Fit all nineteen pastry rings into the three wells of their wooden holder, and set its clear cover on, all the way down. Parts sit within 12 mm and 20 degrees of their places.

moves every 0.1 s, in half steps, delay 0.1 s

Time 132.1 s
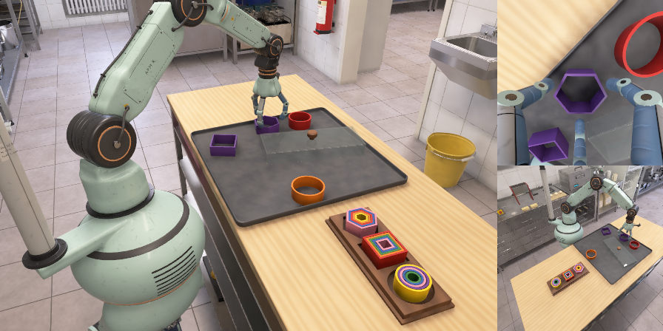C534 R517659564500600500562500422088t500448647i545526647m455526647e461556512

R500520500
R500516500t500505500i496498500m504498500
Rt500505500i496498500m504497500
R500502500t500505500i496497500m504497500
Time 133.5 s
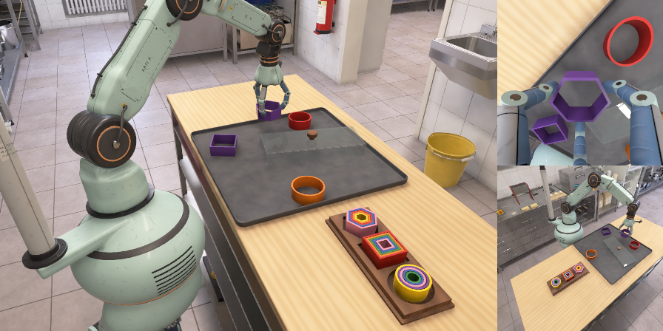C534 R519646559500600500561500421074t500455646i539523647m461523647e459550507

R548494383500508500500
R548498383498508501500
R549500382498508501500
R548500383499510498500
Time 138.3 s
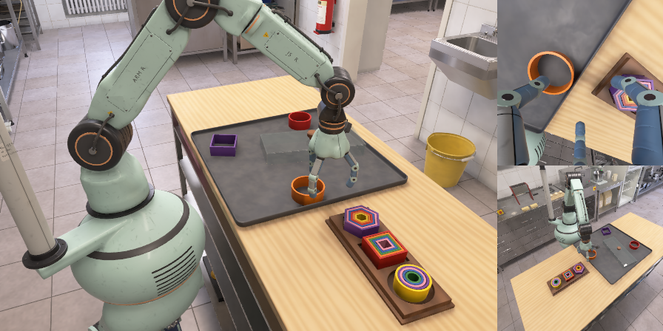C534 R547649460500600499541499409103t500441647i552530647m448530647e474540463

R414500594501488502500
R413498592501486502500
R414498594501486502500
R416500592501488502500
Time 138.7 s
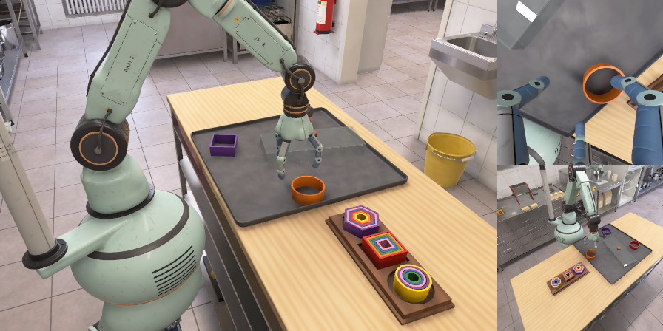C534 R528649481500600499550499413103t500441647i552530647m448530647e461533473

R416500592501488502500
R414500594501486502500
R414500594501488502500
R414500594501488502500
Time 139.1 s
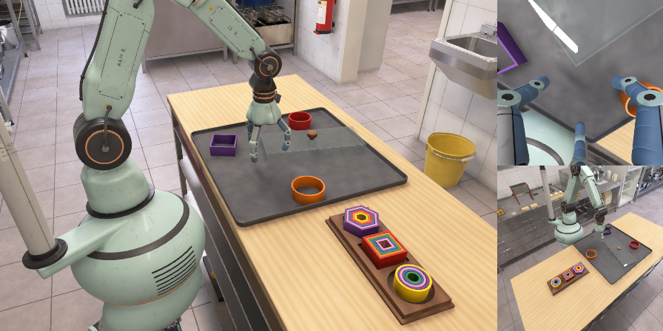C534 R510649501501600499558499419103t500441647i552530647m448530647e448530481

R416506592501490502500
R417514591501490502500
R428524582501492502500
R439530567503494503500
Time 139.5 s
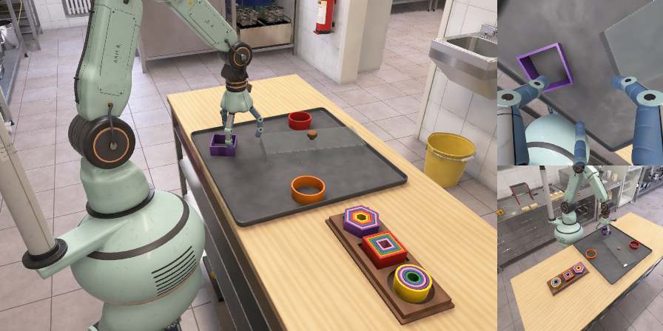C534 R491651521501600499564499424103t500441647i552530647m448530647e438529487

R458528549
R473520533501498502500
R486512517
hold
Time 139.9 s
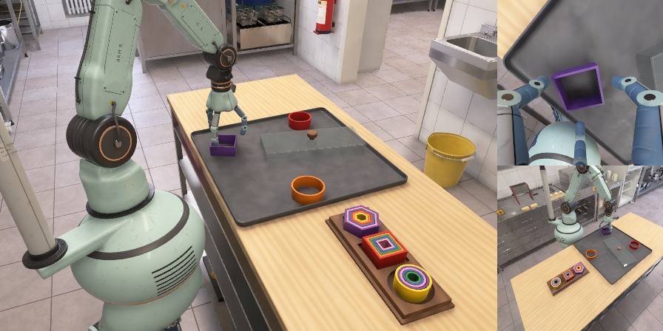C534 R481656533500600499567499426103t500441647i552530647m448530647e436532494

hold
hold
R500506503
R498514507
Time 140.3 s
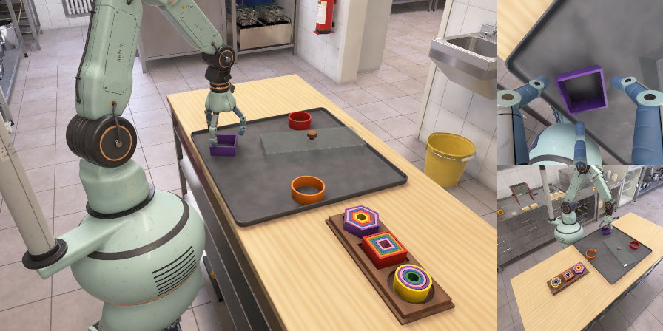C534 R480657533500600500567500426103t500441647i552530647m448530647e436532494

R498522504
R498526501502500499500t500507500i496498500m504498500
R500524500
R500516500t500505500i496497500m504498500
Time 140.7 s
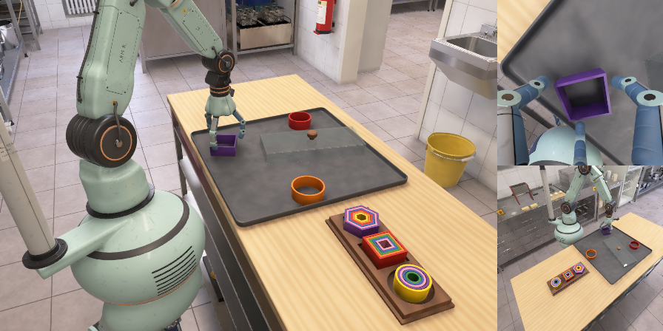C534 R480660534500600500567500426103t500441647i552530647m448530647e438534497

R500508500t500501500i496497500m504498500
Rt500495500i496497500m499500500
Rt500499500i497498500m503498500
Rt500504500i493496500m508495500
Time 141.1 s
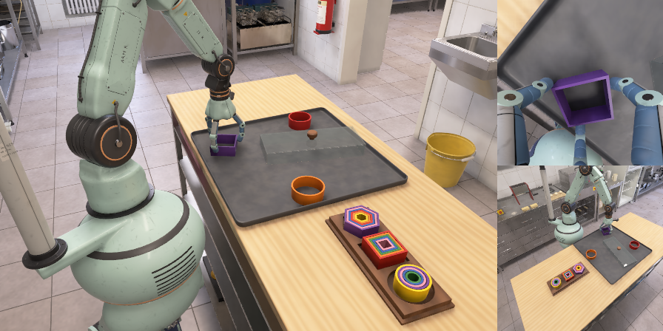C534 R480663534500600500567500426095t500445647i548527647m452528647e439535498

Rt500509500i489494499m513493499
Rm511493499
R500496500
R500480500
R502458499
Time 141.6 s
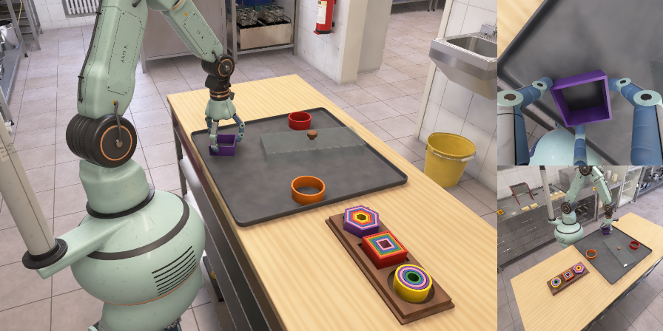C534 R480663534500600500567500426091t500445647i545525646m454527647e438534498

R505434496
R513422484500498500500
R539440454498496501500
R563468423498494501500
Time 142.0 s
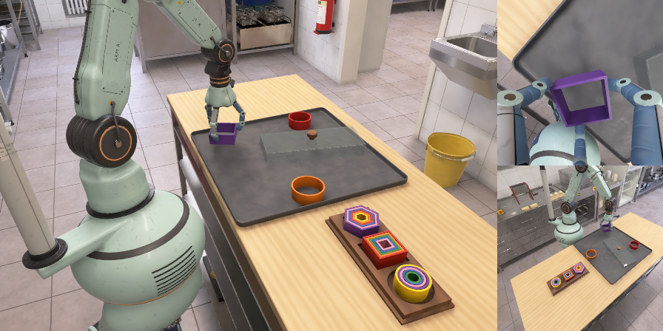C534 R481650533500600501567500426091t500445647i545525646m454527647e433530490

R577488408500492500500
R582498402500492500500
R580500400497492500500
R580502400499490498500
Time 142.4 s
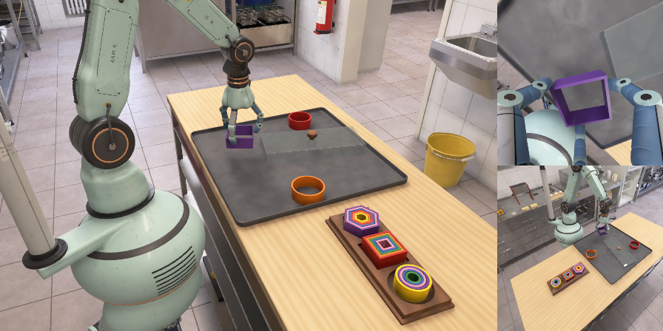C534 R496646514499600501571501430091t500445647i545525646m454527647e439528482

R580502403499490498500
R580502403499490498500
R580502403499488498500
R580502400497488500500
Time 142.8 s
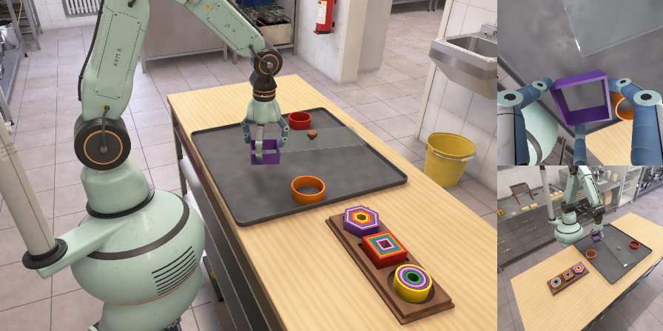C534 R514646492499600501576501435091t500445647i545525646m454527647e449529476

R580502400496488498500
R582502402497488497500
R580502403499488498500
R582502402499488498500
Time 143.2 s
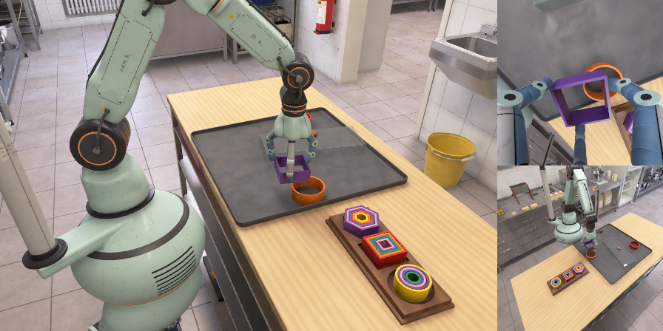C534 R531646471499600500582500442091t500445647i545525646m454527647e461533468

R582502402499490498500
R580502400499490498500
R582502402499490498500
R580502403499490498500
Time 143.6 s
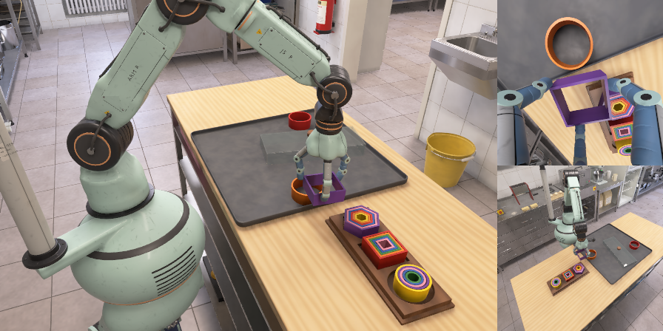C534 R548646449499600500586501449091t500445647i545525646m454527647e475540457

R579504404499490498500
R577504406499492498500
R571506414499494498500
R560510428499496498500
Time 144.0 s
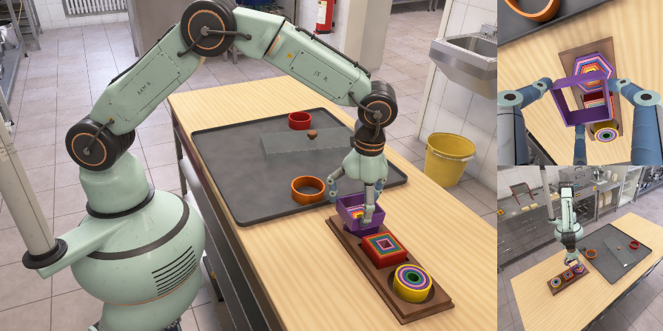C534 R565646428499600500589501455091t500445647i545525646m454527647e487552445

R543516448499496498500
R527520467
R513514484
hold
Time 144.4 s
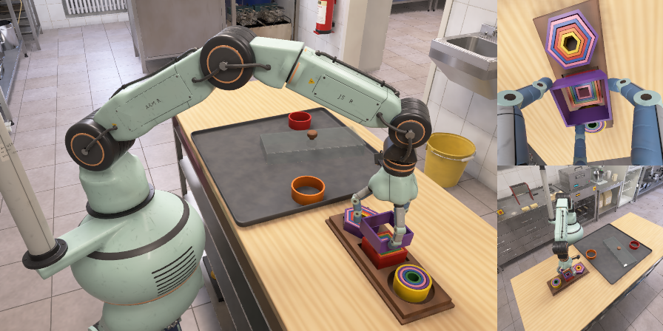C534 R575649415499600500591501458091t500445647i545525646m454527647e495564437

R501500502499500498500
R501498502499500498500i491494500
R500500500
R497506500
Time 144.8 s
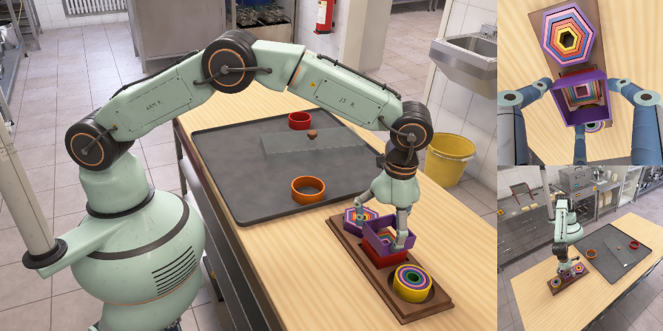C534 R576650415500600499591500458091t500445647i545525646m454527647e495564437

R497512500
R499518498499502498500
R500524500
R498526501500498500500
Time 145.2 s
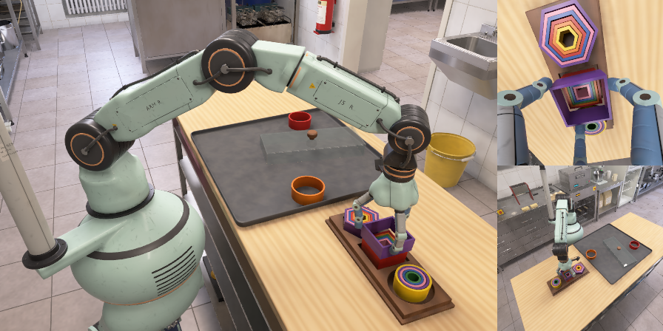C534 R575652414500600499590499457091t500445647i545525647m454527647e495564437

R500526500
R499528498
R500528500t500506500i493496500m507495500
R500520500t500502500i498499500m502498500
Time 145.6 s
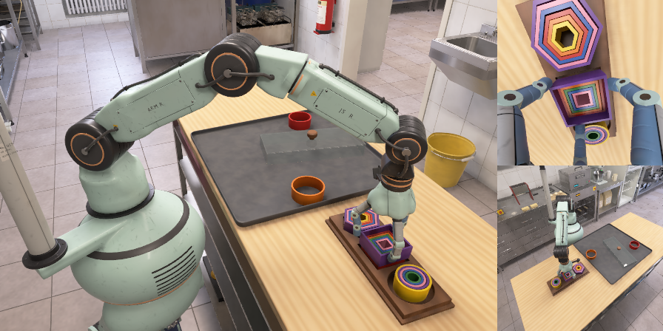C534 R575658414500600499591499458091t500445647i545525647m454527647e497566437

R500510500t500499500i501500500m499501500
Rt500497500i503501500m497502500
Rt500495500i504502500m496502500
Rt500494500i508505500m494503500
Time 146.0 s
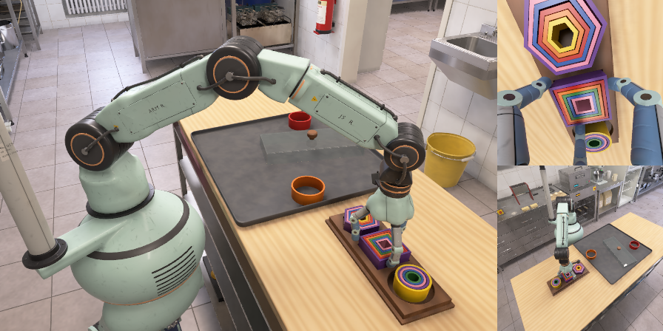C534 R575661415500600499591499458095t500443647i547526647m452528647e497568437

Rt500497500i506504500m496502500
Ri503503500
R500496500
R500480500
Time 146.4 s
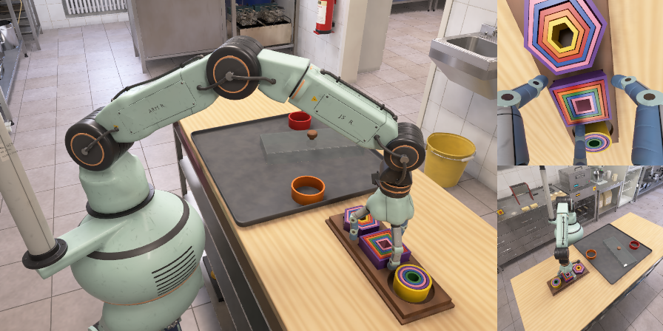C534 R575661415500600499591499458106t500438647i553530647m447530647e497568437

R500458503t500507500i496498500m504498500
R495440522i492496500
R490432547i497498500m504498500
R485452584500498500500i497498500m504498500
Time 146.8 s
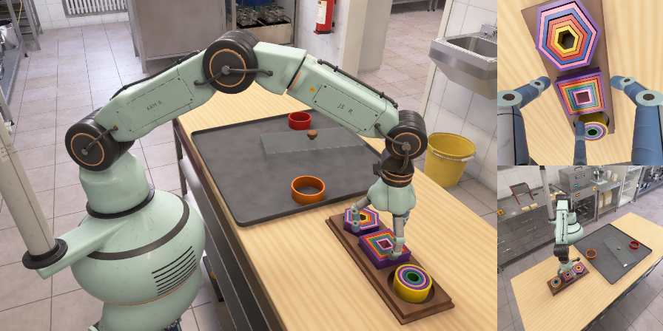C534 R575653416501600499591499458098t500444647i550528647m450529647e495564438

R478478613i497498500m504497500
R476492626t500501500
R475496629500500500500t500502500
R474500627t500499500m502499500
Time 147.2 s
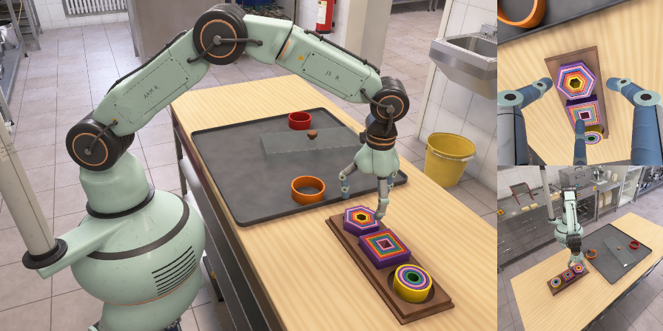C534 R571646439501600498591498459091t500445647i546526647m454526647e490554451

R476500626502498499500t500504500i494497500m507496500
R475500629t500501500i498499500m502499500
R476500626500498500500t500506499i494497499m506497499
R474500627500498500500t500501500i503502500m497502500
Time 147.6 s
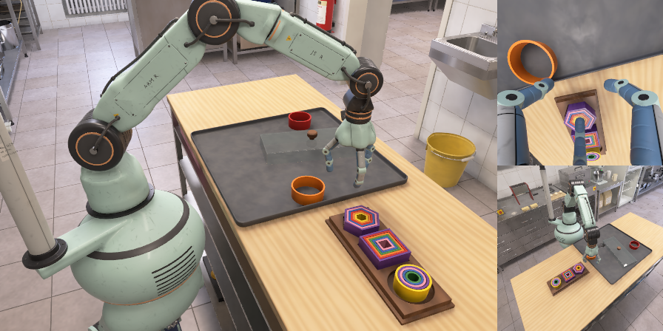C534 R566646467502600498591497460083t500448647i542524647m458524647e485550465

R476500626t500499500i503502500
R475500629502498499500t500498500
R476500626
R476500626
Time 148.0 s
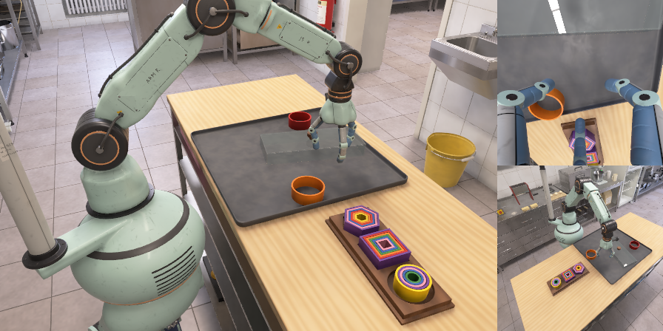C534 R560646495503600498592496461086t500448647i544525647m456525647e481550479

R477500627500498500500
R477502627
R476502626502498499500
R476500626
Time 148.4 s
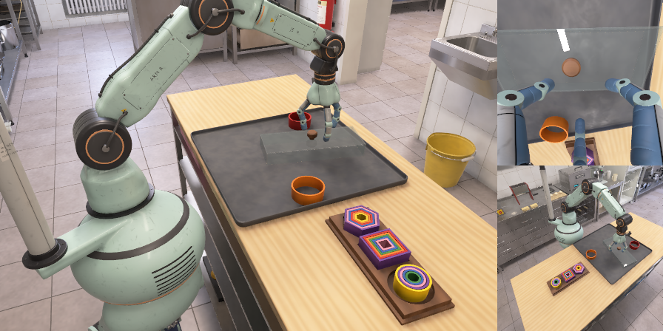C534 R555646523503600497592496462087t500448646i544526647m456526647e479555492

R476502626502498499500
R476512626
R476522623
R480534606
